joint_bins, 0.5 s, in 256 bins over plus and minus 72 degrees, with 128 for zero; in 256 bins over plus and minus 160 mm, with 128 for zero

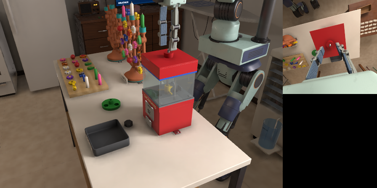R joints -16 27 4 76 -2 77 27, 545 176 329, 1 0 -100, 12 99 0, 50. Torso joints 309. Base. Camera 1033 771 578, -46 -73 -51, -84 55 -3

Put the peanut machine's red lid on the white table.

127 127 127 130 128 127 132 92 128 128 128 128
